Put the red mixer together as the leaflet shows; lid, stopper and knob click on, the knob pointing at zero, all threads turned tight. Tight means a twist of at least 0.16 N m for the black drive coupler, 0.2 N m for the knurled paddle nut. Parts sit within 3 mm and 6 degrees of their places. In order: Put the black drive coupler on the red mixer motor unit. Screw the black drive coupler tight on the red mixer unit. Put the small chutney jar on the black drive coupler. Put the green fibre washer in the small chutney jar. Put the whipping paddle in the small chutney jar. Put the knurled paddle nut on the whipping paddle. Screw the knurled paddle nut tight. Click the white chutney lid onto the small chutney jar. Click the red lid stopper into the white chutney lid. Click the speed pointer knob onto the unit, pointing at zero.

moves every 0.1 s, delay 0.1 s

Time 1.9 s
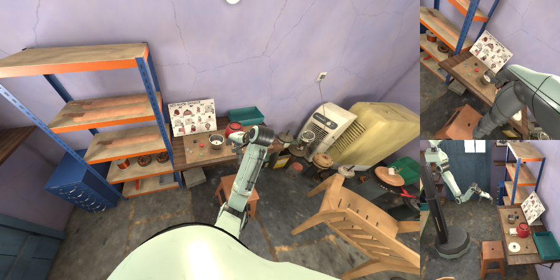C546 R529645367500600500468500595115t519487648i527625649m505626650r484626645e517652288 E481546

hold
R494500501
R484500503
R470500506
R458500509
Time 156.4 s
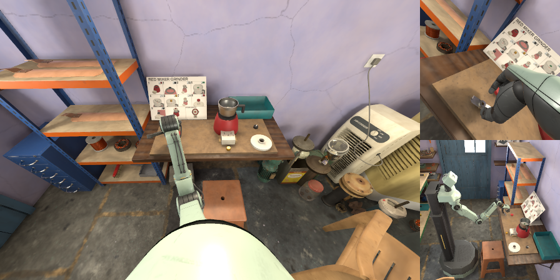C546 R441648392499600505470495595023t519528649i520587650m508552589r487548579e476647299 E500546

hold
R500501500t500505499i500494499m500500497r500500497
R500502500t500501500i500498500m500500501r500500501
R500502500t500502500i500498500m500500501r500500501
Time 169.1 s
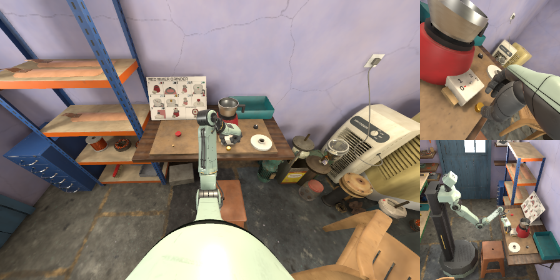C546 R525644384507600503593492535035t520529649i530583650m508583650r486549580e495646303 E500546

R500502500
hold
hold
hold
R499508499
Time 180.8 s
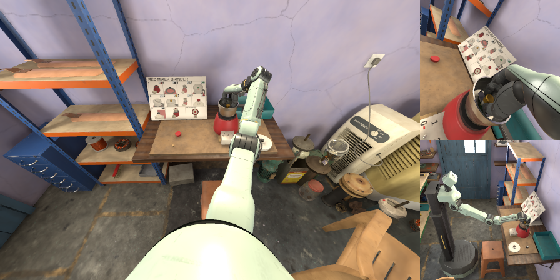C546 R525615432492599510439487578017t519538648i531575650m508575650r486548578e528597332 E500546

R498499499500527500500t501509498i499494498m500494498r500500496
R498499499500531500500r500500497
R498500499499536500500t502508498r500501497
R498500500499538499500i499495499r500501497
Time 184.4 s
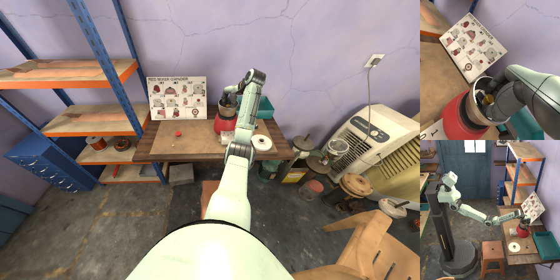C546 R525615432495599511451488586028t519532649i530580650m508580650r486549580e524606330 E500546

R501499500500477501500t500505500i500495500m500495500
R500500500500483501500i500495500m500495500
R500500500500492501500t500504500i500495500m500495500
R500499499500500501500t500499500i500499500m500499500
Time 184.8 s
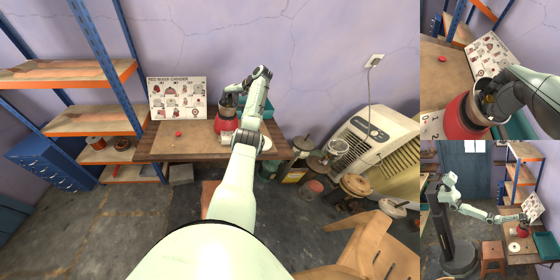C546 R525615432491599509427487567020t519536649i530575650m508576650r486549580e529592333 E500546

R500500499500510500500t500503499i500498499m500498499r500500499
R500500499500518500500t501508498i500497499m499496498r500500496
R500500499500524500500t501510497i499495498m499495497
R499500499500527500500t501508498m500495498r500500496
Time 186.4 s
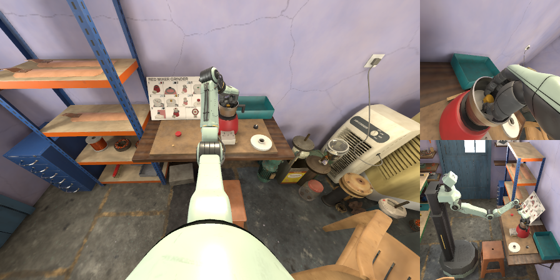C546 R524615432510599507585488552016t520538648i531573650m508574650r486551568e497608333 E500546

R499499500499517499500t500499500
Ri500501500m500501500
Rt500499500
Rt500499500i500501500m500501500
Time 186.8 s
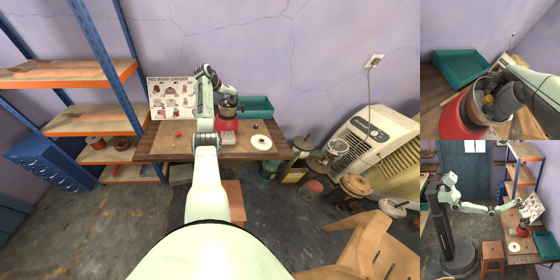C546 R524615432512599504593487533020t519537648i531575650m508576650r486550569e493598337 E500546

Rt500496500i500503500m500503500
Rt500497500i500503500
Rt500499500
R500500500500495500500t501500500i500502500m500501500r500499504
R501500500500486500500t500499500r500499506
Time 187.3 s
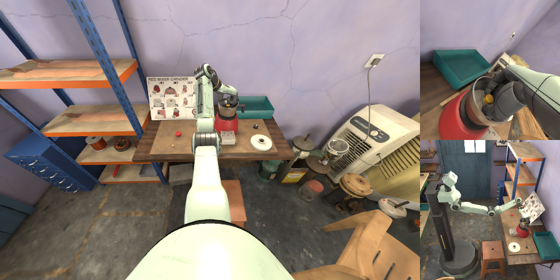C546 R524615432512599504593487533026t519534648i531578650m508579650r486550569e493598337 E500546

R501501499500477500500r500498507
R501501498500469500500r500499507
R501500498500465500500
R502500499500463501500
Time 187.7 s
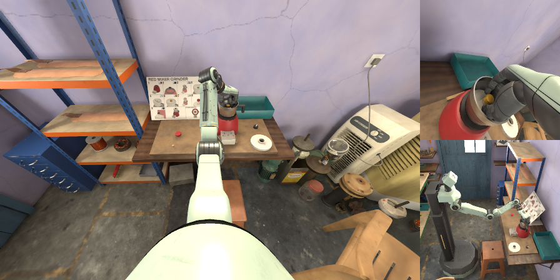C546 R524615432511599508577487562027t519533648i531580650m508579650r486548577e497609333 E500546

R502500499500461501500r500500501
R502499499501461501500
R502500499500462501500
R502500500500462502500
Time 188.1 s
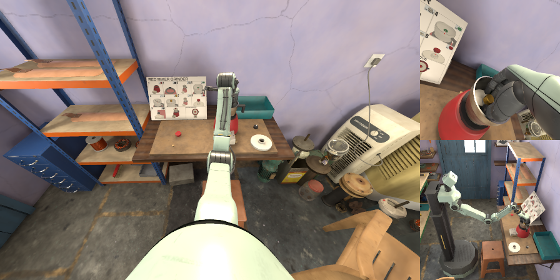C546 R524615431505599512529487595028t519533648i531580650m508579650r486548579e508616328 E500546

R502499501500461502500
R503499500500461502500
R503499500500465502500
R502500500500470501500
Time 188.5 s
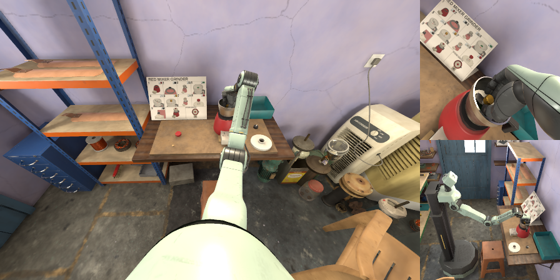C546 R525615432497599512471488595028t519533648i531580650m508579650r486548579e521610329 E500546

R501500501500472501500i500499500m500498500
R501499501500476501500t500503501i500495500m500495500
R501499500500481501500m500494500
R500500500500489501500t500504500i500494500m500494500
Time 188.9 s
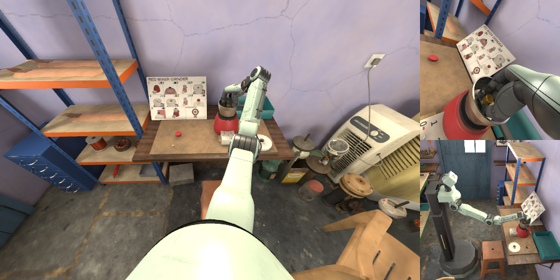C546 R525615432492599510434488574026t519533648i531578650m508577650r486548579e528596333 E500546

R500499500t500506500i500496500m500499500
R500500499500506500500t500504499i499498499m500498499
R500500499500515500500t501507498i499497499m500497498r500501497
R499500499500521500500t501507497i499496498m500495497r500500496
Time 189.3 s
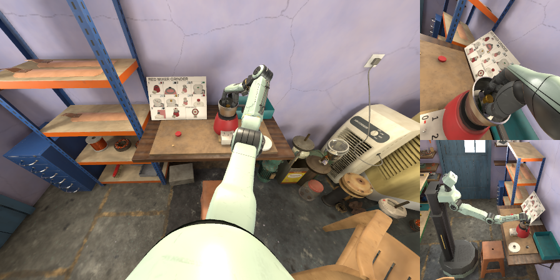C546 R525615432491599509430487570019t519537649i531575650m508575651r486548579e529593333 E500546

R499500499500525500500t501508498
R498499499500527500500t501508498i499495499m500494498r500500497
R498499499500530500500i499496499r500500497
R498500499500535500500t502508498r500500497
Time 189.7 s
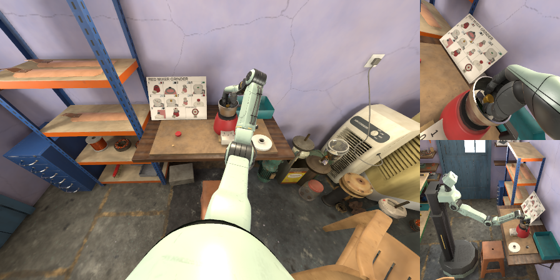C546 R525615432495599512460487591017t519538648i531574650m508574650r486548575e523607329 E500546

R498500499499538500500r500501497
R498499500499538499500r500501497
R498500500500538499500
R498500500500539499500r500501497
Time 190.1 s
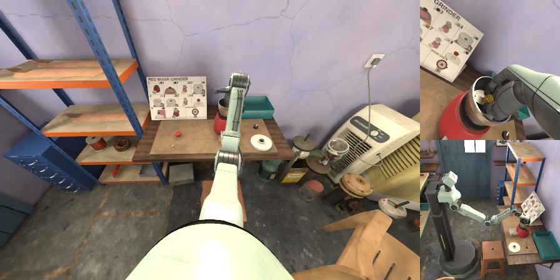C546 R525615432501599513515487598017t519538648i531574650m509574650r486549571e512616328 E500546

R498499501499539499500
R498499501499539499500
R498500501499538498500r500502499
R498499501499535498500t501506498i499497499m499497498r500501499
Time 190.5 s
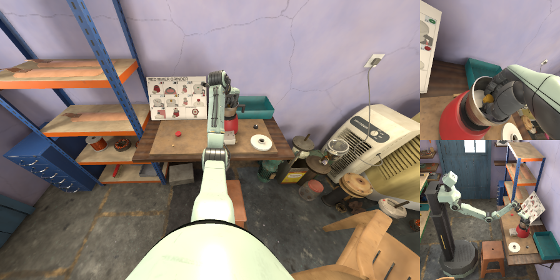C546 R524615432507599510568487572017t519538648i531574650m509574650r486550568e500612331 E500546

R498499501499529499500t500502500i500499500m500499500r500499500
R499499501499521499500t500499500i500501500m500501500r500499501
R499499500499511499500
Rt501499500i500501500m500501500
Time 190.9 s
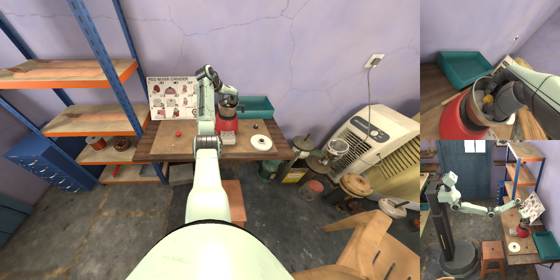C546 R524615432512599505592487536019t519537649i531574650m508575650r486550568e493600336 E500546

Ri500501500
Rt500497500i500504500m500503500
Ri500504500m500504500
hold
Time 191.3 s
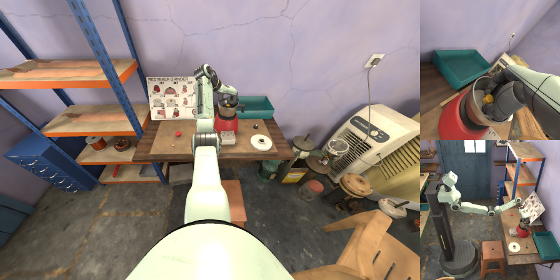C546 R524615432513599504593487534024t519535649i531578650m508577650r486551569e493598337 E500546

R500500500500496500500r500498505
R501500500500487500500t500499500r500498507
R501500499500478500500r500498508
R501501498500470501500m500500499r500500506
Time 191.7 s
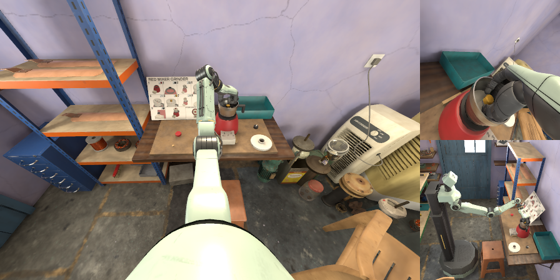C546 R524615432512599506588487546027t519533648i531580650m508580650r486549574e494602336 E500546

R502500498500465501500r500500504
R502500499500462500500
R502500499500461500500
R502500499500461501500
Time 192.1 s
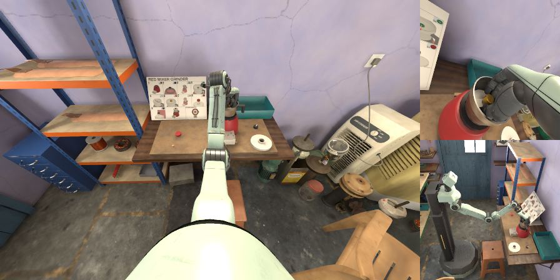C546 R524615432508599511551487585028t519533648i531580650m508580649r486548579e502614330 E500546

R502500499500461502500
R502500500500461502500
R503500500500460501500
R503499500500461501500
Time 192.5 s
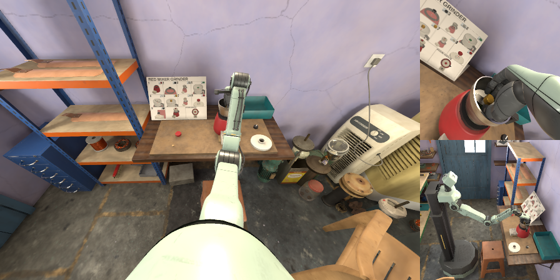C546 R524615432500599512493488599028t519533648i531580650m508580649r486548579e514615328 E500546

R502499500500465502500
R501499501500469502500
R501500501500472502500i500499500
R501500500500477501500t500504500i500495500m500496500
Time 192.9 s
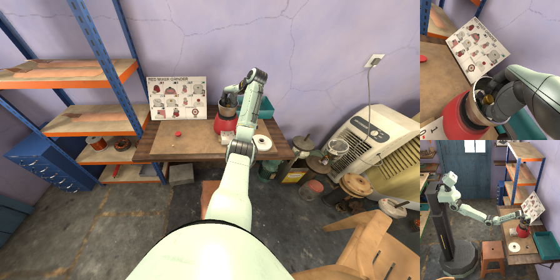C546 R525615432494599511444488582028t519533648i531580650m508580649r486548579e525604331 E500546

R501499500500481501500
R501499500500488501500t500504500i500494500m500496500
Rt500504500i500496500m500496500
R500500499500507500500i499499500m500500501
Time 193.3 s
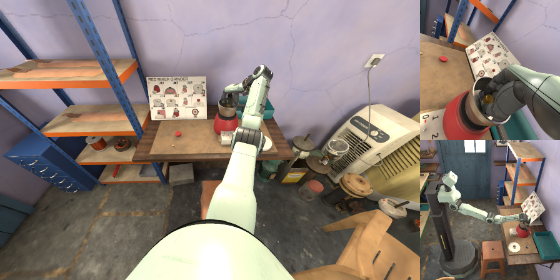C546 R525615432490599509426487566020t519537649i531575650m508576650r486548579e529590334 E500546

R499500499500516500500t500501500i499497499m500499500
R499500499500521500500t501505498i499495498m500497498r500500498
R499500500500525500500t502508497i499494498m499495497r500500496
R499500500500527500500
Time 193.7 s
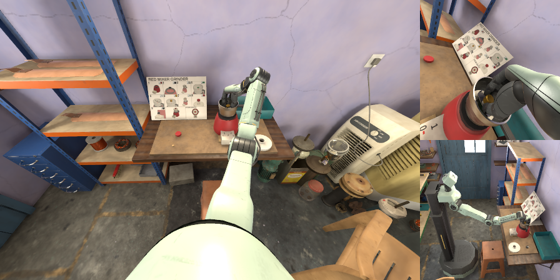C546 R525615432493599511446487583018t519538648i531573650m508576650r486548578e527601331 E500546

R499500499500532500500t501508498i499495499m500495498r500500497
R499500499499537500500r500500497
R498500499499540499500r500500497
R498500500500540499500i499494498r500501497
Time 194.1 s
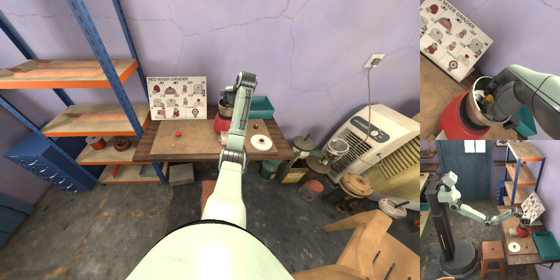C546 R525615432498599513495487599017t519539648i531574650m508575649r486548574e518613328 E500546

R498500500500539499500r500501497
R498500500499539499500
R498500501499539499500r500501497
R499500501499538499500
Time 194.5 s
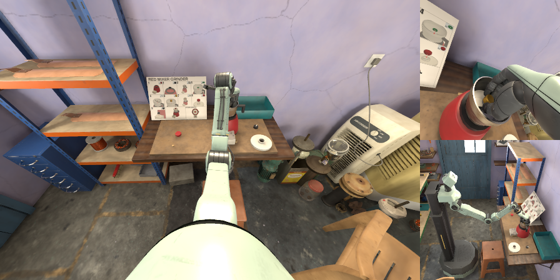C546 R524615432506599512553487584017t519538648i531573650m509575649r486549570e505616329 E500546

R499500501499537499500
R499500501499533499500t501505499i499497499m500498499
R499500500499527499500t500501500i500499500m500499500r500500501
R499500500499518499500t500499500i500501500m500501500
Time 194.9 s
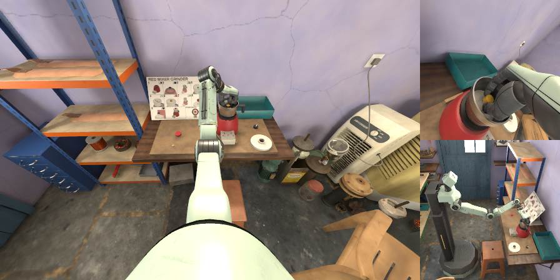C546 R524615432511599507588487545017t519538648i531573650m509575649r486550568e495605334 E500546

R499500500499508499500i500501500m500501500
R500500499t500499500i500501500m500501500
Rt500499500i500501500m500501500
Rt500497500i500503500m500503500
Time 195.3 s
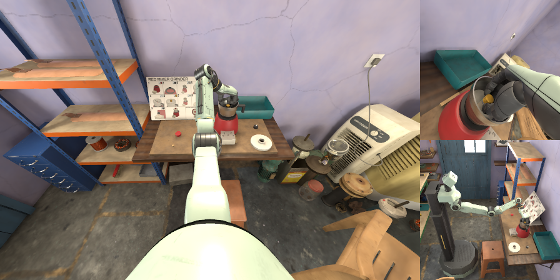C546 R524615432513599504593487535020t519536648i532575650m509576649r486550569e493599337 E500546

hold
R500500500500499500500t500499500m500501500
R500500500500491500500t500499500i499503500r500499504
R500500499500481500500i499502500m499500500r500499506
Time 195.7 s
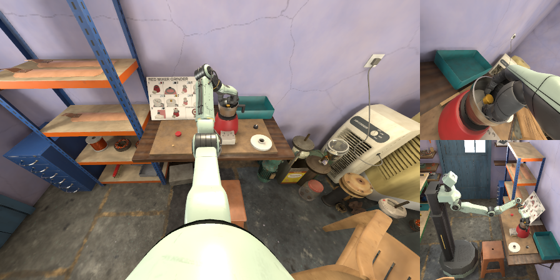C546 R524615432512599505592487537025t519534648i532578650m509579649r486550569e493599337 E500546

R501500499500473501500m500501500r500499507
R501500499500467501500r500499506
R502500499500463500500
R502500499500461500500t501499501r500500502
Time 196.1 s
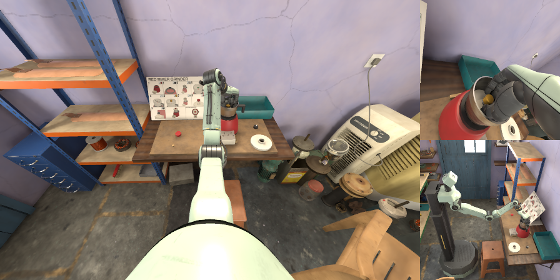C546 R524615432509599509567487573027t519534648i531579650m509579649r486548578e498611332 E500546

R502500499500461501500r500500501
R502500499500461502500r500500501
R502499500501461502500
R502499500501460501500
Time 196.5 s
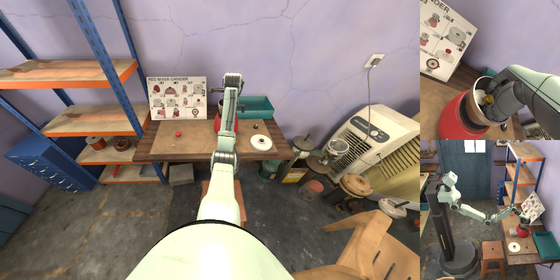C546 R525615432503599512513488598028t520533649i531579650m509580649r486548579e510616328 E500546

R502500500500460501500
R502500500500462502500
R502499500500468502500
R502499500500472502500
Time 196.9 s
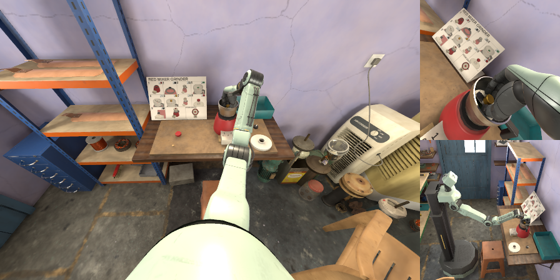C546 R525616432495599512457487589028t520533649i531579650m509580649r486548580e522608329 E500546

R501499501500475501500t500505500i500496500m500497501
R501499501500479501500t500507500i500495500m500496501
R501499500500486501500i500494500m500495500
Rt500502500i500498500
